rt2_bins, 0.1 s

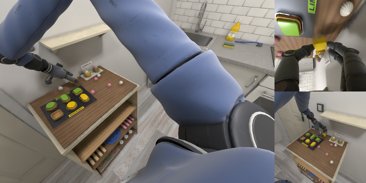R 872 -97 78, 31 -48 -82, 93 33 15, 40, tips 0 -29 177, 15 29 177, -15 39 178. Base. Camera 119 -55 563, 54 -45 -71, -64 -77 0

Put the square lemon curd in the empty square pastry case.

0 118 137 129 128 128 143 213 128 128 128 128 128 128 128 128 128 128 128 128
